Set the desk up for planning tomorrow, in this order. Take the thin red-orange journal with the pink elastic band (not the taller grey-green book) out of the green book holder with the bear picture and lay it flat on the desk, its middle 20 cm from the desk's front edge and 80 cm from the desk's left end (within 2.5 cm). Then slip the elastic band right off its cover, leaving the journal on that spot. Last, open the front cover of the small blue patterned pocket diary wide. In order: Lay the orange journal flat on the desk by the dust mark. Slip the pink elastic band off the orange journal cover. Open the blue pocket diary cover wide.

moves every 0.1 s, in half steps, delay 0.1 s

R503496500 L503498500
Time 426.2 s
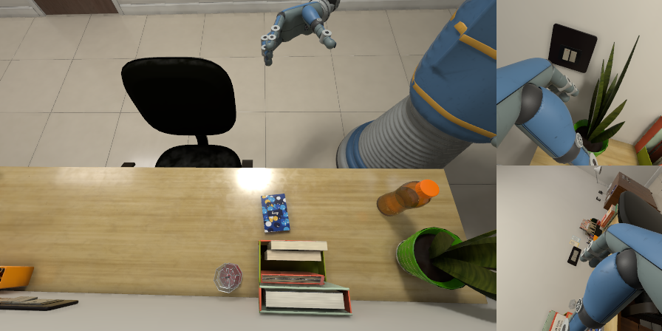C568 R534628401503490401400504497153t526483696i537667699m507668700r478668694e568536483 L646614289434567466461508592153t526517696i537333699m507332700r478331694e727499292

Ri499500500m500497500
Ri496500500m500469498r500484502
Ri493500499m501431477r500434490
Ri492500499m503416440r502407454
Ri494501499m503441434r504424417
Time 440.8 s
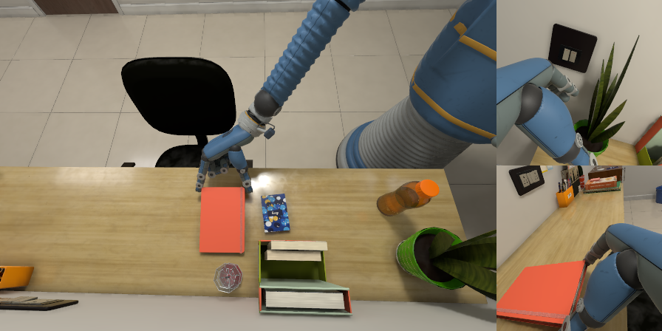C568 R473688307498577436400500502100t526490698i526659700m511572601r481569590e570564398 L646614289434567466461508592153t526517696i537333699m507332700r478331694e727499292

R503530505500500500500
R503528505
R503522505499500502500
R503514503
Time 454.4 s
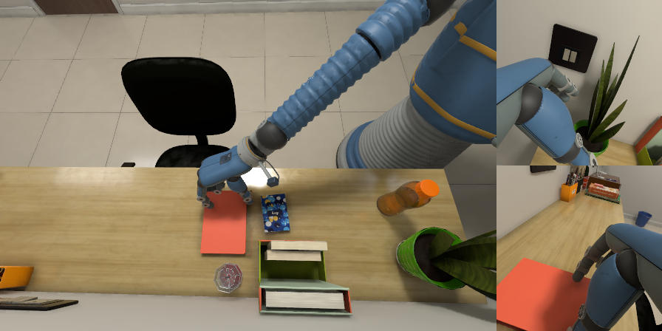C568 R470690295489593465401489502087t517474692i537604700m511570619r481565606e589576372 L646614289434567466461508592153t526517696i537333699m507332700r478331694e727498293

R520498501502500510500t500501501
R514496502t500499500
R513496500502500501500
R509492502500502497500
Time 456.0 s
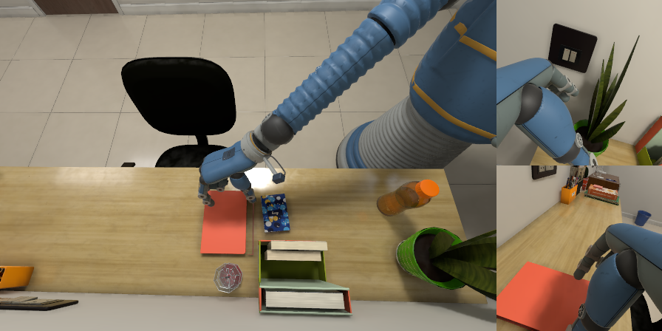C568 R473683295492593466400492503086t522490697i531633702m511570619r481565606e590567373 L646614289434567466461508592153t526517696i537333699m507332700r478331694e727499293

R521486497512482510500
R528482495516476516500
R535480493520468520500
R538478493522466521500
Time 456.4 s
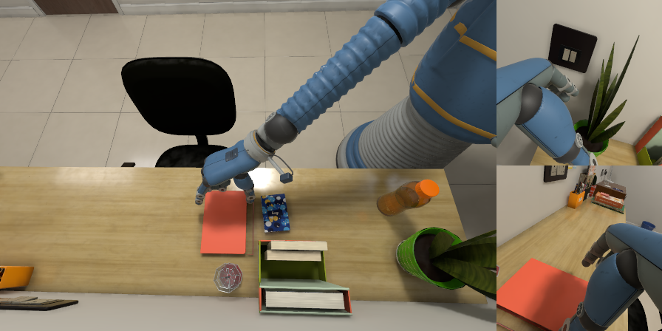C568 R476681295488595471402485490096t526492698i527657700m511570619r481565606e594564371 L646614289434567466461508592153t526517696i537333699m507332700r478331694e727498293

R540480492523464522500
R542482494523464522500
R543486492523464522500
R540486492523464522500
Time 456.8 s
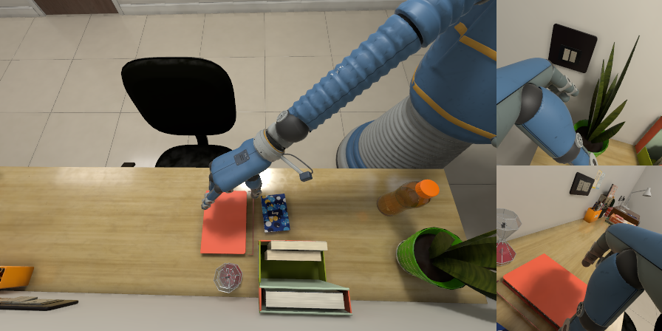C568 R480679294482596479407476471096t526492698i527657700m511570619r481565606e599561367 L646614289434567466461508592153t526517696i537333699m507332700r478331694e727499293

R542488491524464521500e533506476
R540492492524464521500
R540492492524464521500
R542496494524464521500
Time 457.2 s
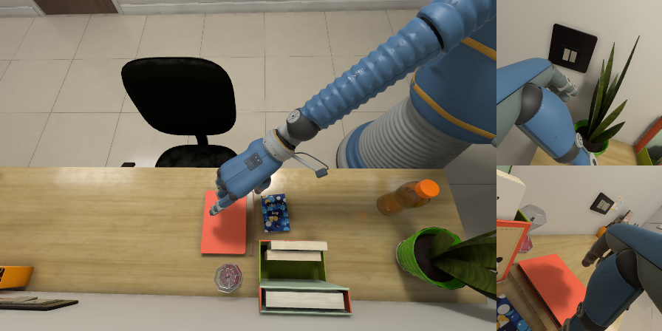C568 R486677293472595488421470447096t526492698i527657700m511570619r481565606e610560360 L646614289434567466461508592153t526517696i537333699m507332700r478331694e726498293

R542498494523464522500
R543500492523464522500e531518479
R542502494523464522500e524516484
R540502492523464522500e516508490
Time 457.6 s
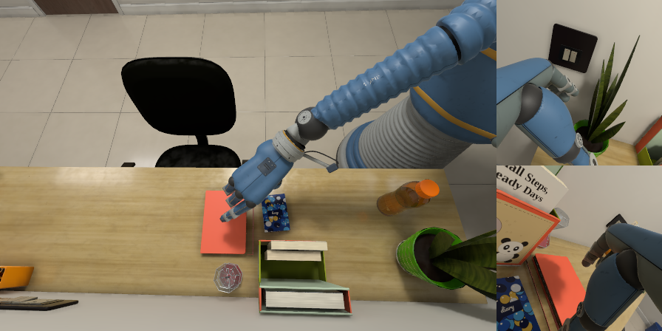C568 R492677292463593493435469430096t526492698i527657700m511570619r481565606e617561356 L646614289434567466461508592153t526517696i537333699m507332700r478331694e726498293

R539502494523464522500e507504495
R540506492524464521500e497494503
R539508494524464521500e489492507
R541510495524464521500e487486510
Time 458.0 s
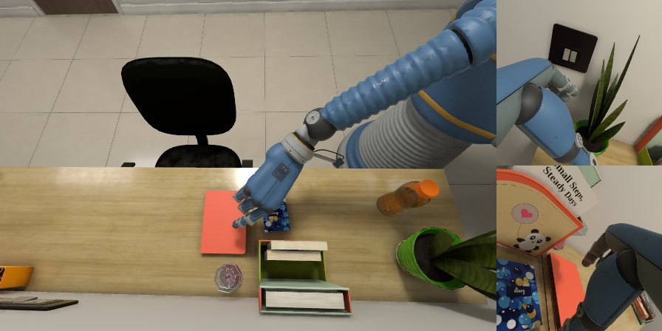C568 R497677291453588497455473415096t526492698i527657700m511570619r481565606e622561354 L646614289434567466461508592153t526517696i537333699m507332700r478331694e726498293

R539510494523462522500e482492509
R541512495522462521500e484490510
R540514492522462521500e482496509
R539516494523464519500e482496509
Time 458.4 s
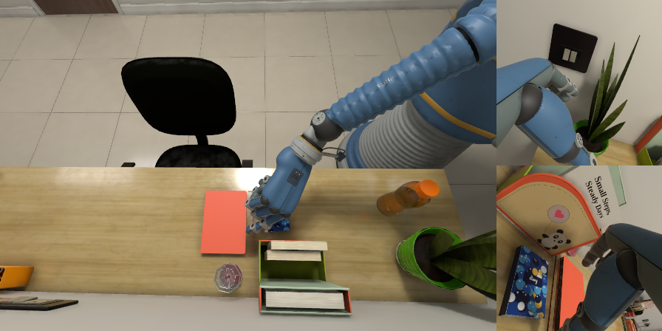C568 R503679290441581497480481404096t526492698i527657700m511570619r481565606e623558354 L646614289434567466461508592153t526517696i537333699m507332700r478331694e726498293

R539520494523464519500e482498509
R536520494523466519500e481502507
R532518496520470517500e477502509
R527514496517474514500e474498512
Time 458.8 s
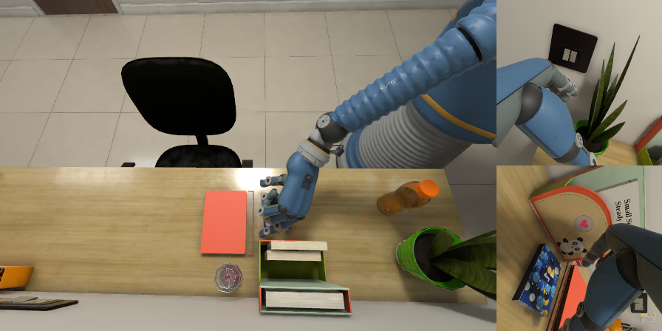C568 R508682288433574495499492400096t526492698i527657700m511570619r481565606e623557354 L646614289434567466461508592153t526517696i537333699m507332700r478331694e726498293

R520508498511482509500e470496514
R514504499506488505500e469496515
hold
hold
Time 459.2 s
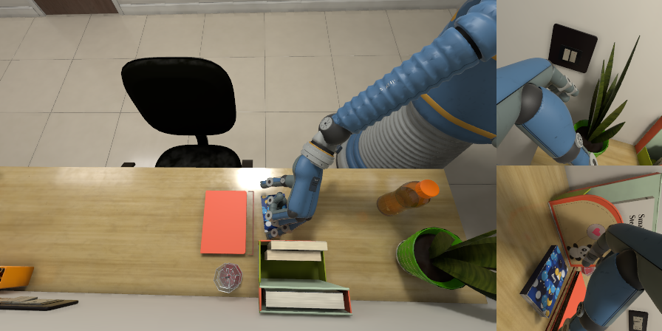C568 R511683287429570493509499400096t526492698i527657700m511570619r481565606e622556355 L646614289434567466461508592153t526517696i537333699m507332700r478331694e726498293

hold
hold
hold
hold
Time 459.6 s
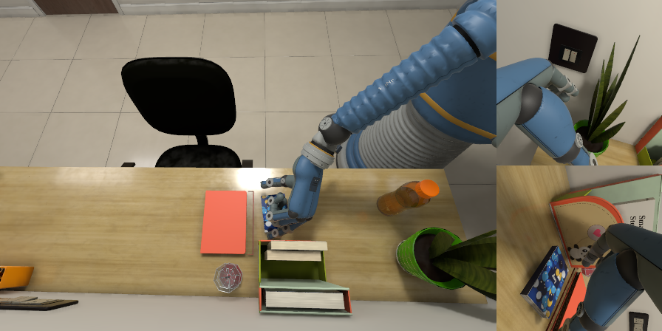C568 R511684287430571492510499400096t526492698i527657700m511570619r481565606e620555356 L646614289434567466461508592153t526517696i537333699m507332700r478331694e727499293

R503496503
R505494504
hold
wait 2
R500498503
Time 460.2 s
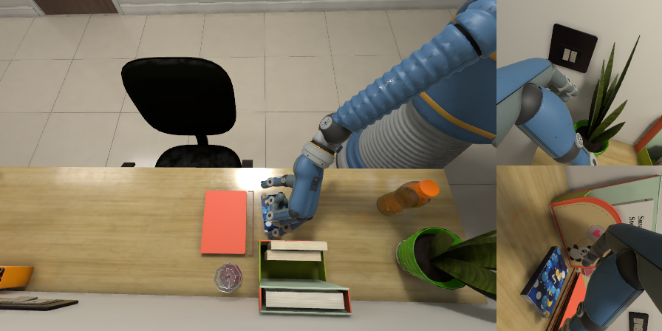C568 R511683287430571492510499400096t526492698i527657700m511570619r481565606e621555356 L646614289434567466461508592153t526517696i537333699m507332700r478331694e727499293

hold
R500500503
R500512500e474516507
R498526499502498501500e460524511
R495542496e449534514
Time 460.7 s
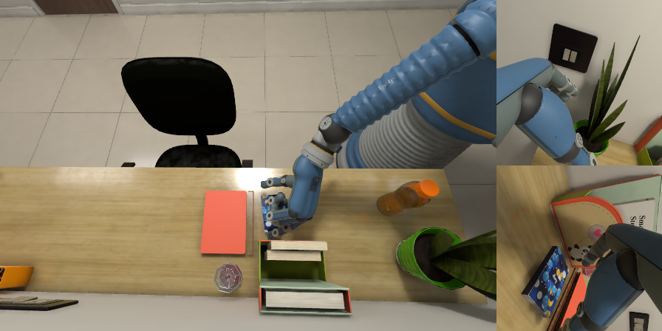C568 R511685287430571493510499400096t526492698i527657700m511570619r481565606e619556357 L646613289434567466461508592153t526517696i537333699m507332700r478331694e726498293

R494550495e449542514
R497544497e452540514
R500534500e458534512
R502524501e464528512
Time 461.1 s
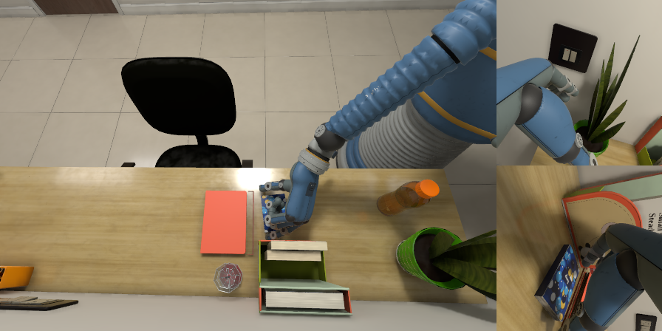C568 R510692287430571493510500401096t526492698i527657700m511570619r481565606e614559358 L646614289434567466461508592153t526517696i537333699m507332700r478331694e726498293

R502518501e468522513
R502514501e474522509
Re481518507
hold
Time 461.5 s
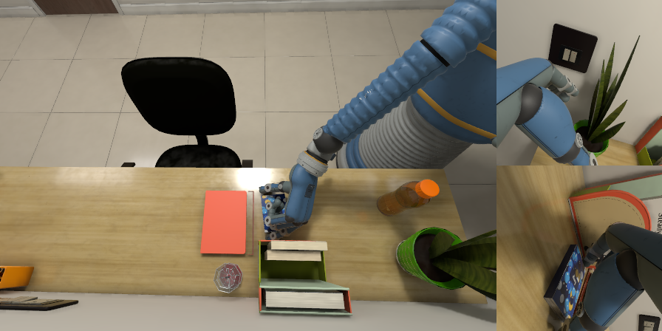C568 R510696286429570493510500401096t526492698i527657700m511570619r481565606e610562360 L646614289434567466461508592153t526517696i537333699m507332700r478331694e726498293

hold
hold
hold
Rt500506500i500496500e484510507
R502496501
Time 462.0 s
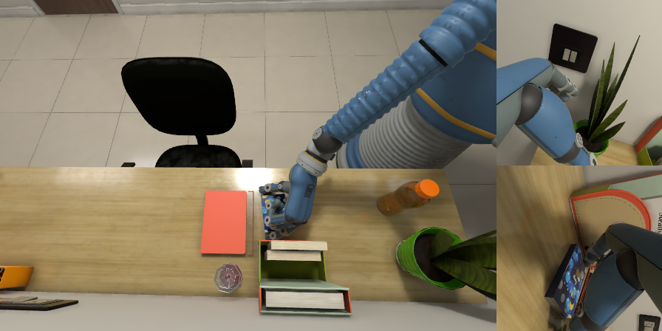C568 R510696287430571492510500401093t526494698i527656700m511570619r481565606e610562360 L646614289434567466461508592153t526517696i537333699m507332700r478331694e727499293

Rt500506500i500496500
Rt500506500i500496500
Rt500506500
R503496503t500505500i500497500
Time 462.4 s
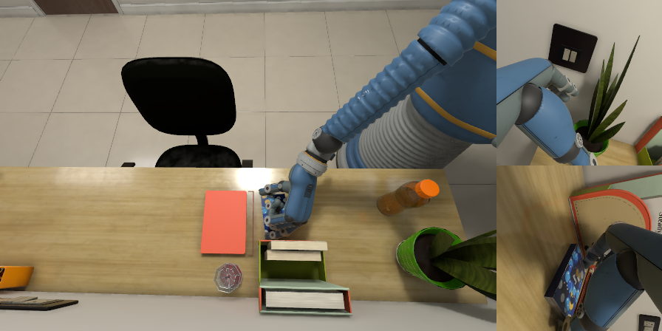C568 R510696287430571492510500401082t527502698i527650700m511570619r481565606e609561360 L646614289434567466461508592153t526517696i537333699m507332700r478331694e726499293

Rt500502500i500499500
Rt500504501i500496501m500500496r500500497
Rm500499495r500500495
Rt500505501i500494501m500499495r500500495
Rt500505500m500500495r500500495
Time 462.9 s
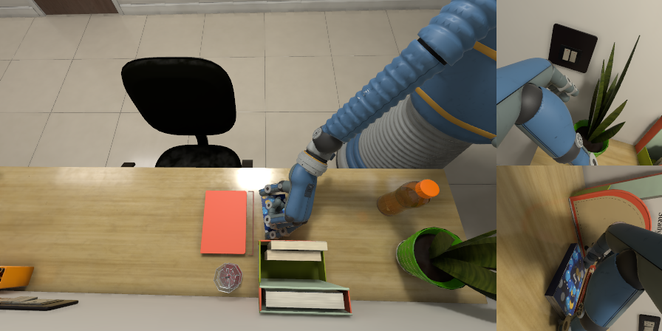C568 R510696287430571492510500401081t527503698i527650700m511570616r482565603e609561361 L646614289434567466461508592153t526517696i537333699m507332700r478331694e726499293

Ri500495500m500500495r500500495
Rm500500495r500501496
Rm500500495r500501496
hold
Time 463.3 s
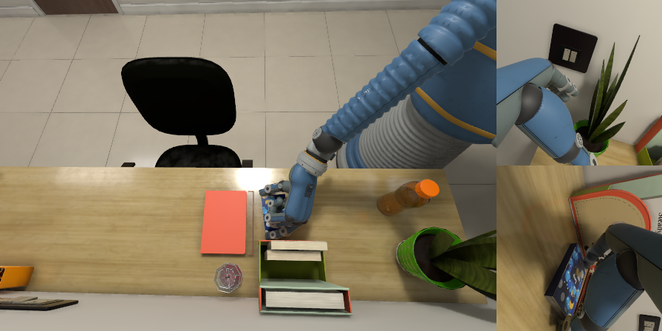C568 R510696287430571492510500401081t527503698i527649700m511570609r481565597e609561361 L646614289434567466461508592153t526517696i537333699m507332700r478331694e726499293

Rm500501498r500502498
R502494501e485510506
R503488500497502500500t500504501i500497501m500501500r500501500e484502510
R504478498m500500502r500499501e481494513
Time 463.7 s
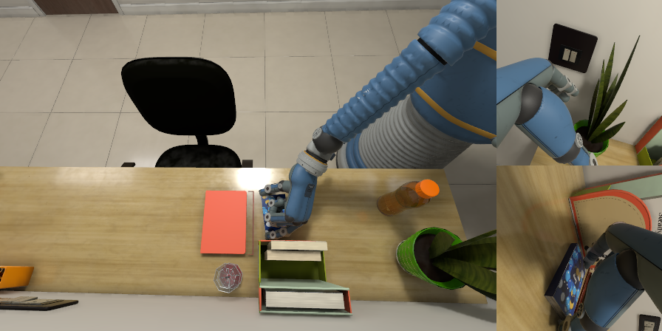C568 R510696287430571492510500401081t527503698i527650700m511571606r481568594e609561361 L646614289434567466461508592153t526517696i537333699m507332700r478331694e726498293

R507466498t500503500m500500503r500499502e479480519
R510458501i500497500r500499503
R513452500m500500503
R516458503r500500502e489472517
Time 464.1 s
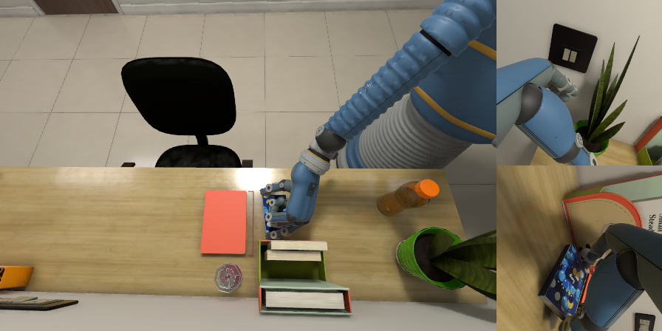C568 R511691286429570492509499400082t527503698i527650700m511571609r482566597e608557362 L646614289434567466461508592153t526517696i537333699m507332700r478331694e726498293

R513470503m500500502r500500502e486484514
Rt499502500e485496511
Rm500500501r500499502
hold
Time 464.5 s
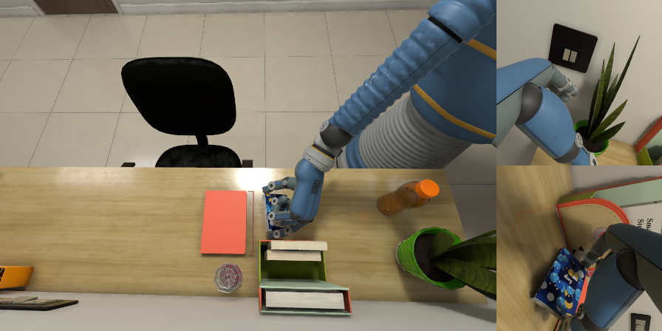C568 R512687286429570492510499400082t526502698i527650700m511571611r482566599e608552364 L646614289434567466461508592153t526517696i537333699m507332700r478331694e726498293

Ri500498500m500500501
Rt501503501
R503494503
R506488502501500498500
R512480502
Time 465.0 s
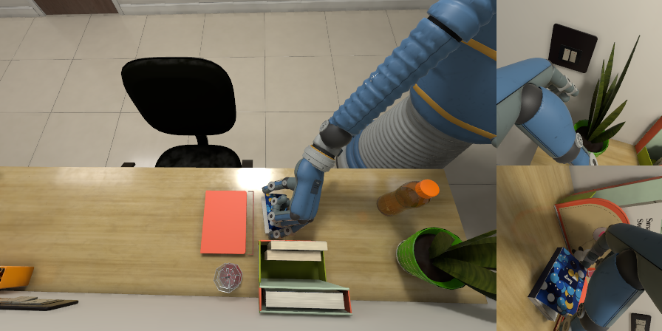C568 R513687287430571492510499400082t526503698i527650699m511571612r482565600e608551365 L646614289434567466461508592153t526517696i537333699m507332700r478331694e726499293

R516472503
R523468504
R529464503e502474510
R536466504e500472513
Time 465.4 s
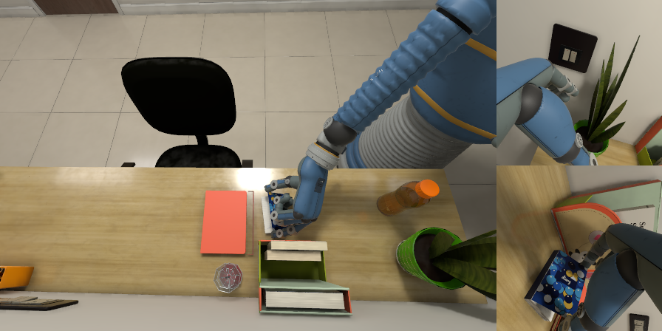C568 R515682287430571492510499400082t527503698i527650699m511571612r482565600e610546365 L646614289434567466461508592153t526517696i537333699m507332700r478331694e726499293

R539468504e500472513
R540472505e500474513
R543476505e504478508
R546480505e505480507
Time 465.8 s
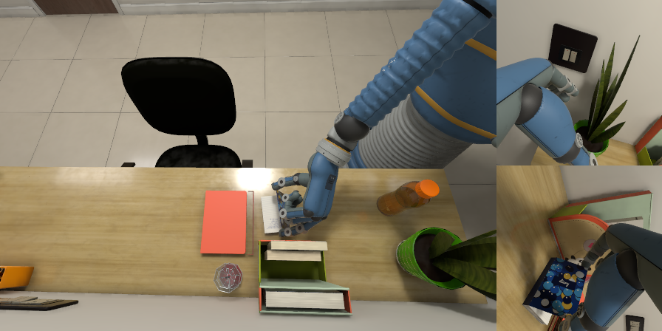C568 R521678287430571492510499400082t527503698i527650699m511571612r482565600e612540367 L646614289434567466461508592153t526517696i537333699m507332700r478331694e726498293

R549486507t499502500m500499501e505484507
R549488507e501486508
R549494507e495490509
R550498506e491494508
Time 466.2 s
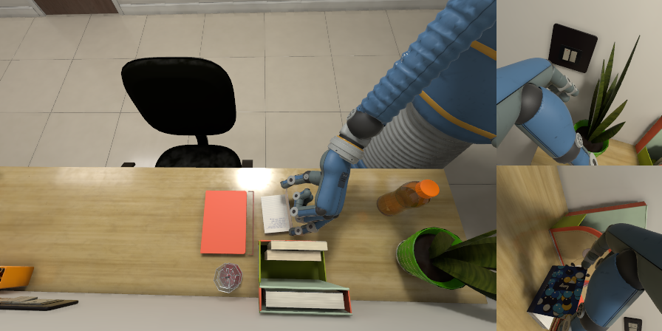C568 R529677288430571493510499400081t526502698i527650699m511570613r482565600e614536368 L646614289434567466461508592153t526517696i537333699m507332700r478331694e726499293

R547504506e488498508
R547512506e490504502
R545516506e493510499
R545518506e488514498
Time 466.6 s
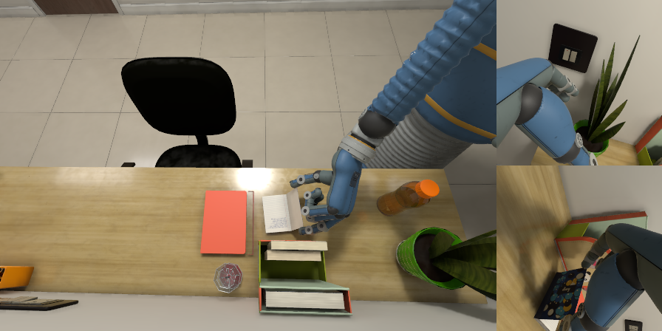C568 R536678289430571493510499400081t526502698i527650699m511570613r482565600e614534369 L646614289434567466461508592153t526517696i537333699m507332700r478331694e726499293

R543522505e487518497
R540528505e485522496
R535532506e476528498
R532536506e474534497
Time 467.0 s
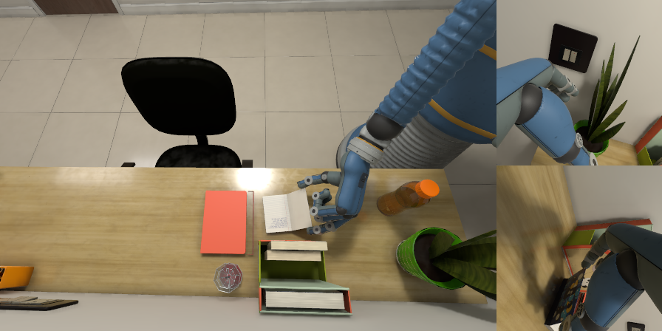C568 R543683289430571493510499400081t526502698i527650699m511570613r482565600e613536369 L646614289434567466461508592153t526517696i537333699m507332700r478331694e726498293

R525534505
R520530504
R515524504
R510516503
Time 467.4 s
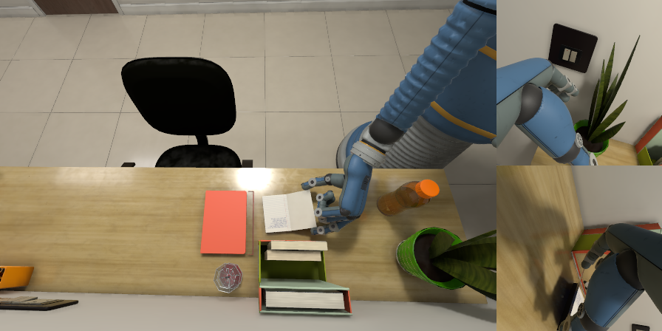C568 R547688289430571493510499400081t526502698i527650699m511570613r482565600e611539368 L646614289434567466461508592153t526517696i537333699m507332700r478331694e726499293

R506508502
hold
hold
hold
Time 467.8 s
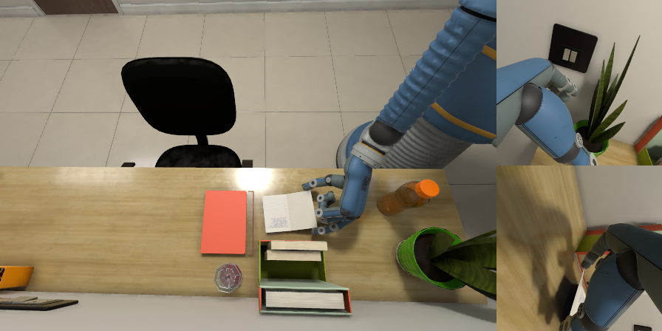C568 R547690290430571493510499400081t526502698i527650699m511570613r482565600e611540367 L646614289434567466461508592153t526517696i537333699m507332700r478331694e726498293

hold
Rt500501500i500499500
Rt500499500i500501500
Rt500498500i500502500
Rt500496500i500504500
Rt500495500i500505500
Rt500495500m500500503r500500503
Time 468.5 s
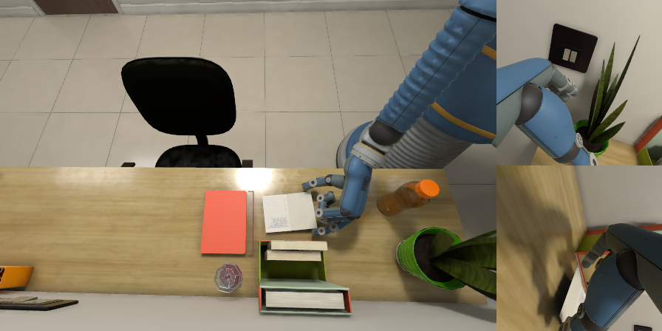C568 R547690289430571493510499400088t525498698i526655699m511570613r482565600e611540367 L646614289434567466461508592153t526517696i537333699m507332700r478331694e726498293

Rt501496500m500500505r500499505
Rm500500505
Ri500499500r500500503
Rm500501502
hold
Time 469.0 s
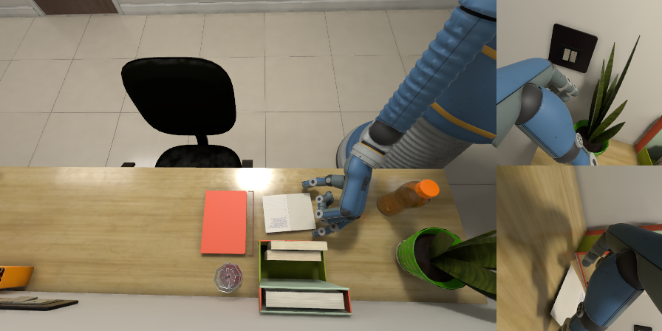C568 R547690289430571493510499400093t526494698i526656699m511570619r482565605e611540367 L646614289434567466461508592153t526517696i537333699m507332700r478331694e726499293

R500494503r500500501
R500478503
R500458503
R499434504
R498414509
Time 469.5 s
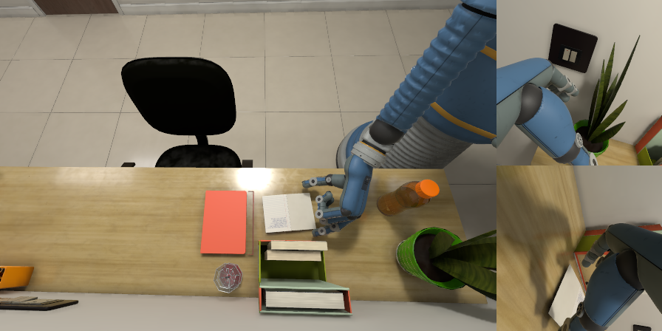C568 R547686290430571492510499400093t526494698i526655699m511570620r482565606e612537369 L646614289434567466461508592153t526517696i537333699m507332700r478331694e726498293

R492402522
R486396535
R478396554e486422569
R473398566
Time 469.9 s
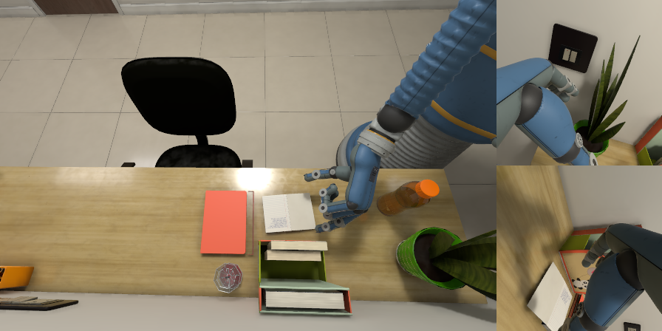C568 R546672293430571492510499401093t526494698i526655699m511570620r482565606e614524376 L646614289434567466461508592153t526517696i537333699m507332700r478331694e726499293

R471404572
R473412569
R476430556
R484450541
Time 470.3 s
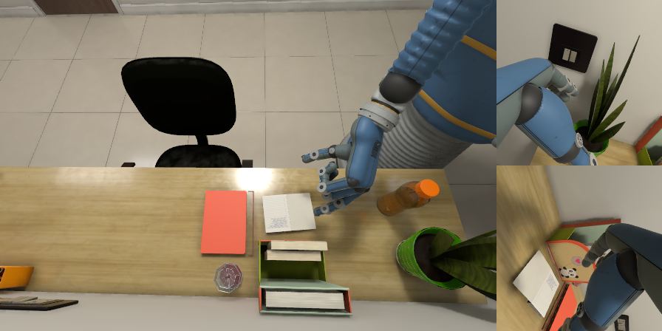C568 R542657303430571492510499401093t526494698i526655699m511570620r482565606e611512390 L646614289434567466461508592153t526517696i537333699m507332700r478331694e726499292

R491472524
hold
hold
hold
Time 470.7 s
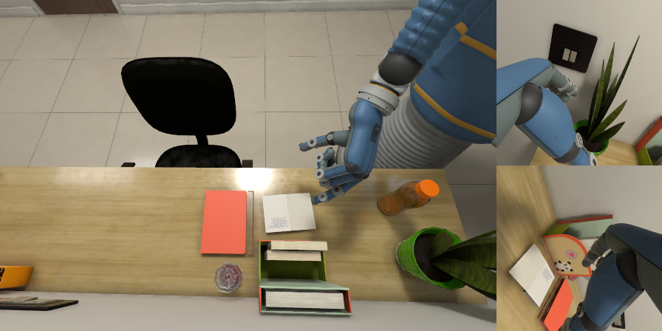C568 R540652307430571492510499401093t526494698i526655699m511570620r482565606e611509393 L646614289434567466461508592153t526517696i537333699m507332700r478331694e726499292

hold
hold
hold
hold
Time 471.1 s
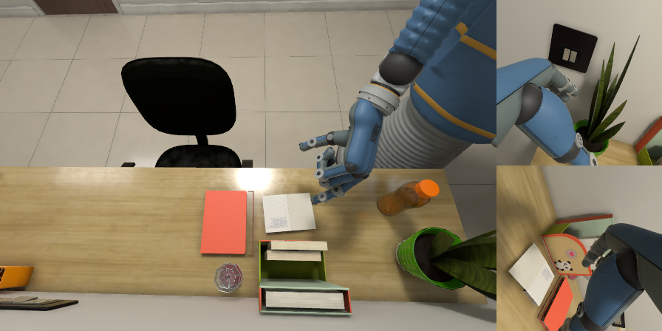C568 R540652307430571493510499400093t526494698i526655699m511570620r482565606e612509393 L646614289434567466461508592153t526517696i537333699m507332700r478331694e726499293

hold
hold
hold
hold
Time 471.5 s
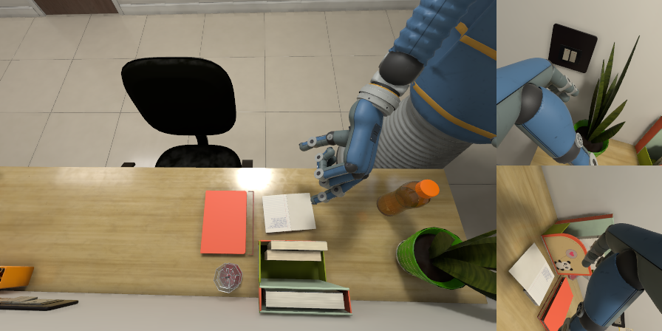C568 R540652307430571493510499400093t526494698i526655699m511570620r482565606e612509393 L646614289434567466461508592153t526517696i537333699m507332700r478331694e726499293

hold
hold
hold
hold
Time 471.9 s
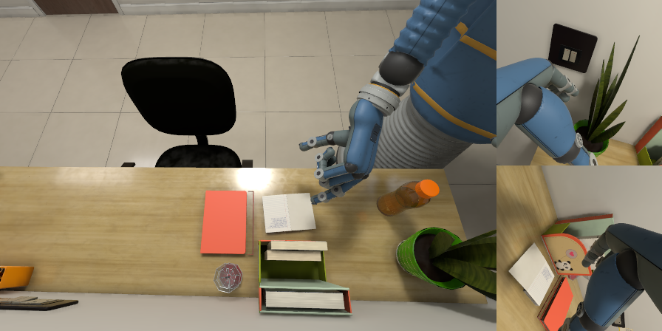C568 R540652307430571493510499400093t526494698i526655699m511570620r482565606e612509393 L646614289434567466461508592153t526517696i537333699m507332700r478331694e726499293

done
